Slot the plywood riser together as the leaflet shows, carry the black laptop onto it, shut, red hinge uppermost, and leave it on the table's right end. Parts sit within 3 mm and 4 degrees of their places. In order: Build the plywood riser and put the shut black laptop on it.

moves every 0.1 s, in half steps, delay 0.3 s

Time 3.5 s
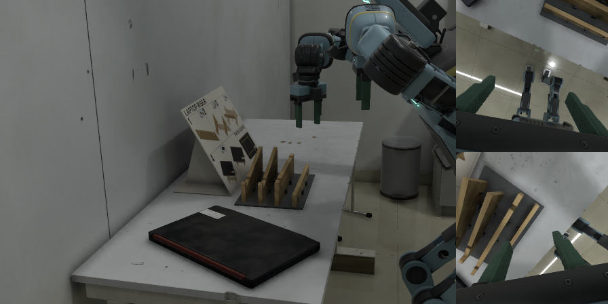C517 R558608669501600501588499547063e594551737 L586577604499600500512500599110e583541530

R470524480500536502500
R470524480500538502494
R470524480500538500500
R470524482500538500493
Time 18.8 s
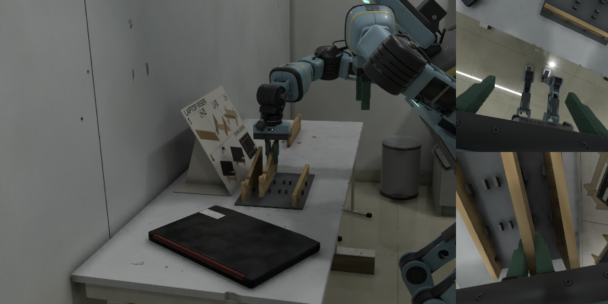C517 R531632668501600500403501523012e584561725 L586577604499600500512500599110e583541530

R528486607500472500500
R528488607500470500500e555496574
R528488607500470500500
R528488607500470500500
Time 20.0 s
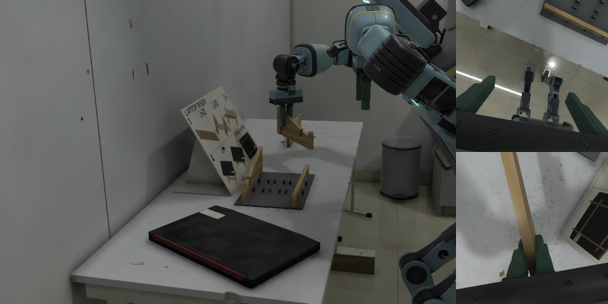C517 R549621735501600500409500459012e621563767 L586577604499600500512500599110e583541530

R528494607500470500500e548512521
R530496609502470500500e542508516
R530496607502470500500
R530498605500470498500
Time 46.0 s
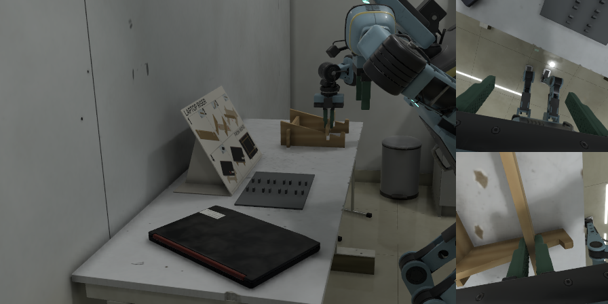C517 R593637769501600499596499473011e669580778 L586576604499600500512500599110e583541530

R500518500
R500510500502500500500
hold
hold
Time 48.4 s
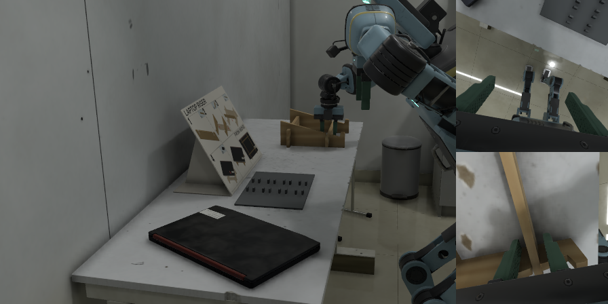C517 R593645769500600500596500473035e669580778 L585577604499600501513499599110e583542529

R490430452499490504500 L434570465515522494500
R485452419497482506505 L430572464517522494500
R481478401497480508500 L430572464517524494500
R480494394497478508506 L430572464515524494500e514552470
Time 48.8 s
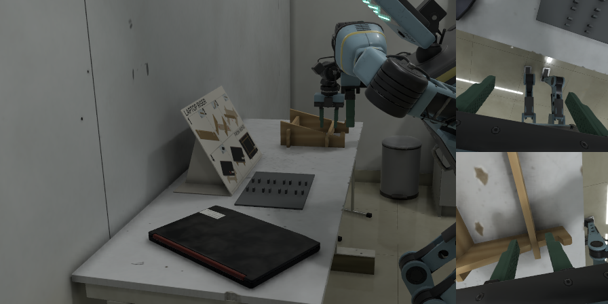C517 R592630764498600500597501476041e668579778 L573589598504599509526490596110e583556521

R480502392497478508500 L430574464515524494500
R478502392497478510506 L430574464515524494500
R479500390497478510500e436482497 L430574462515524494500
R479500390497476508505e428476492 L432572463515522494500e501520496
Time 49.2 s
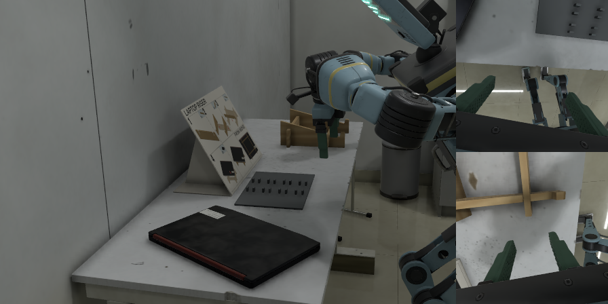C517 R588628742493600498599507492052e660577779 L558605591512597519541477588110e585569514

R479500390495476507500e419476487 L432570465515522494500e488538511
R481500390495478507506 L438566467515522494500e484546516
R480500392497478510500 L453550475511516495500
R481500390497478510506 L468530484506510499500
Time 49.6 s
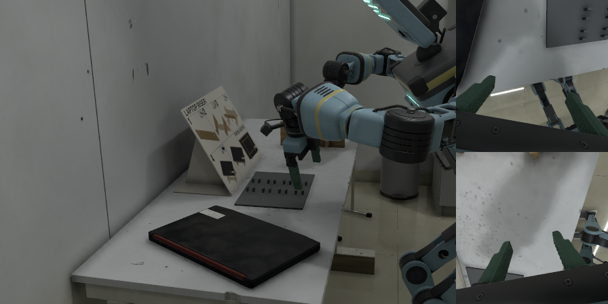C517 R584628719488599494599513509063e644573777 L543620583522594527554465576110e585577514

R481500390495478509500 L487514494
R481500388495476509505e404480449 L496504499
R481500390497476510500 L500500500500500500500
R481500390497478508506 L500500500
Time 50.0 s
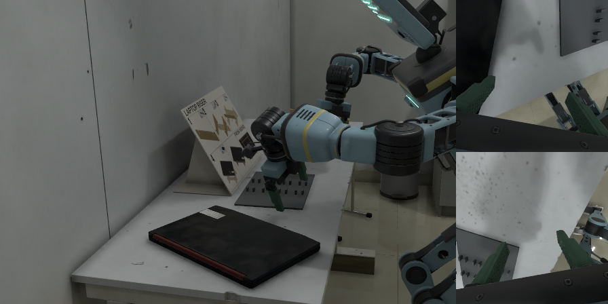C517 R579628695483598489595519524075e624570770 L536628579527591531559459569110e582581516

R481500390497478508500
R480498392497478510506e420494421
R483498391497478510500e426492417
R481500388497478510505e433494414
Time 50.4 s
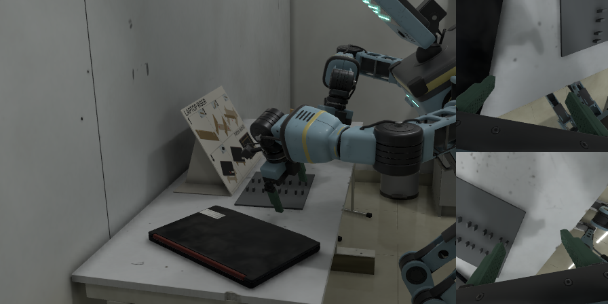C517 R575628672479597484588526540086e603567755 L536628579527591531560459569110e582581516

R481500390497478510500e441498413
R482500393497478510506e451504415
R483498391495476507500e457504411
R482498393497478508505
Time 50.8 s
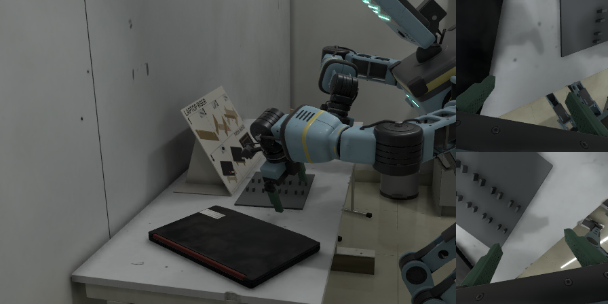C517 R571628648476595479579532553097e589566736 L536628579527591531559459569110e582582516

R483500399497480508500
R486500409497480508500
R487500430497484508500
R491498450497490506500
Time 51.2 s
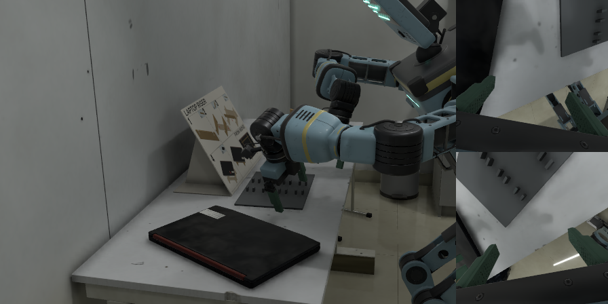C517 R568628625475593473567537564108e580567717 L536628579527591531559459569110e582581516

R496500473
hold
hold
hold
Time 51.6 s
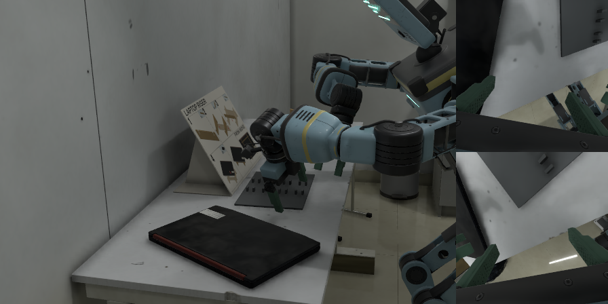C517 R566628614474591469560540569108e578568707 L536628579527591531559459569110e582581516

hold
hold
B501502500
B501506499
B502510498
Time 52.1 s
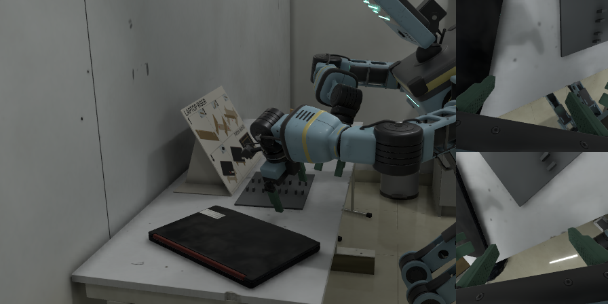C517 R566628614473591469560541569108e578569707 L536628579527591531560459569110e582581516

B503514498
B504517498
B504521497
B505524496
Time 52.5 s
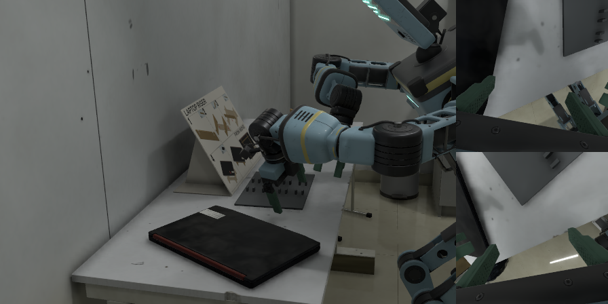C517 R565628610473591469560541568108e577569704 L534628576527591531560459569110e581581513

B506527496
B507530496
R498500500 B507532496
B507534495
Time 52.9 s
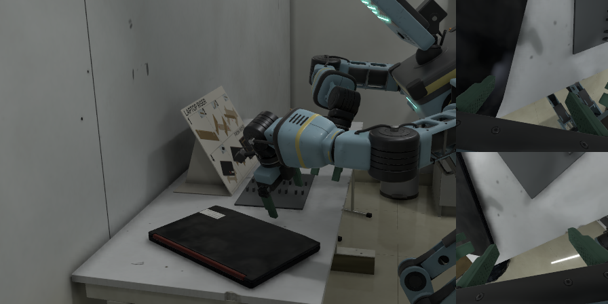C517 R561628602473591469561541568108e575569695 L530628568527591530561459568110e576581504

B508536495
B508538494
B508538494
B508538495
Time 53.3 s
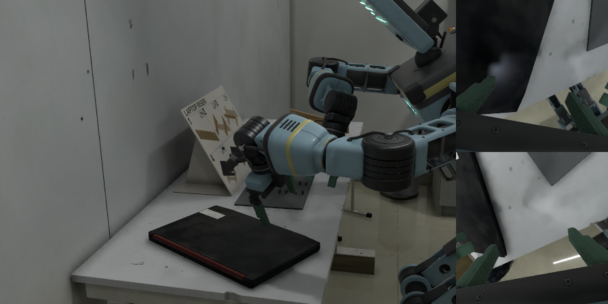C517 R556628589473591470562541567108e571569683 L525628556528591530561459568110e569581491

B509539495
B509539495
B508537494
B508536495
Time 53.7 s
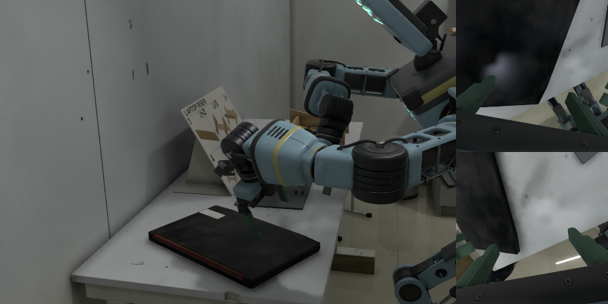C517 R549628575472591470563541566108e566568668 L518628542528591530563459567110e562581477

B507535495
B507532495
B507530495
B506527496
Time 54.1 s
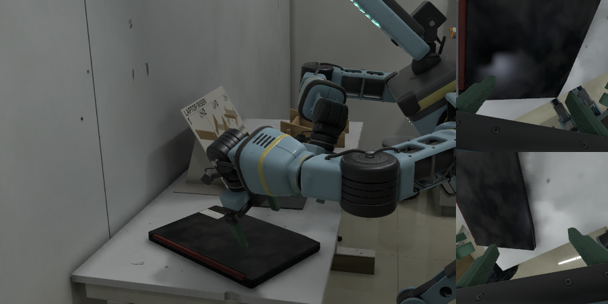C517 R543628562472591471564541565108e561568654 L511628529529591529564459565110e554581463

B505525497
B504521497
B504518498
B503514498
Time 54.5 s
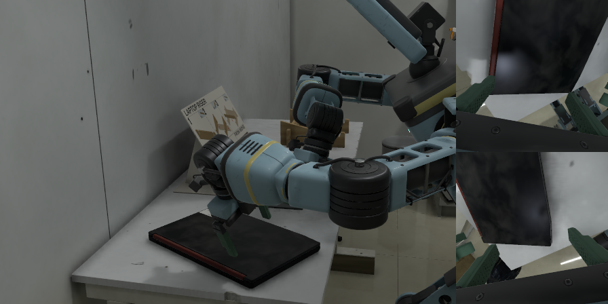C517 R538628551471591471565541564108e558568644 L506628519529591529564459565110e548581453

B502510499
B501506499
hold
hold
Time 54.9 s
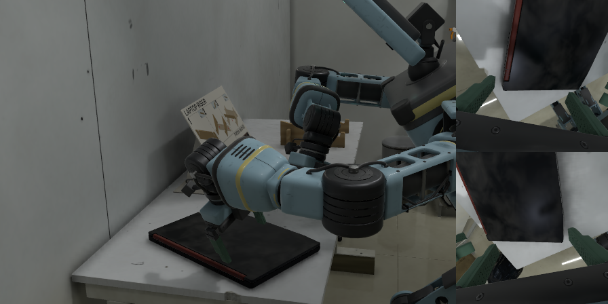C517 R536628546471591471565541564108e556568639 L503628514529591529565459564110e545581448

R498500502 L499500504
R490504511 L490502511
R481508522 L481506524
R464512540 L466510542
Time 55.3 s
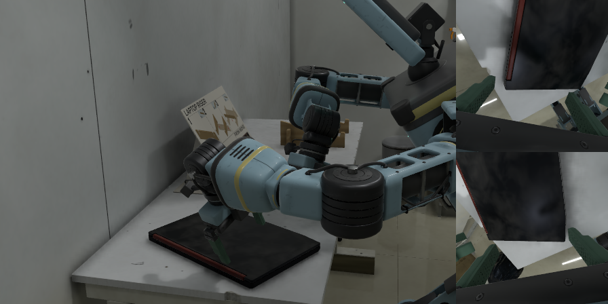C517 R536628546471591471565541564108e556569638 L503628514529591529565459564110e544581447

R450516554 L454512558
R446518559 L449512566
R446518559 L449514566500500502500
R446518559 L447514563
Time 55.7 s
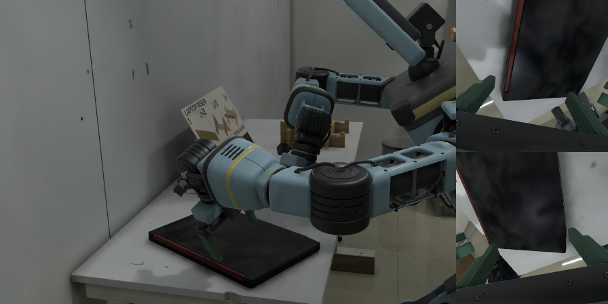C517 R528630553471591471565541564108e557571645 L496630522530591529565459564110e539582457

R446518559500500498500 L447514563
R453524552 L456520557
R460532541 L466528546
R477538521 L480536526e494510546
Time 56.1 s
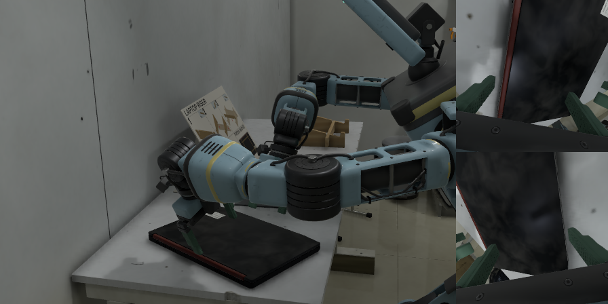C517 R517634566472591471566540564108e560575653 L485632536530591529565459564110e531584476

R489536505 L494536511e500510516
R493526493 L505528507502500502500e501508496
R489516488 L511516512e501508492
R488508486 L512506514
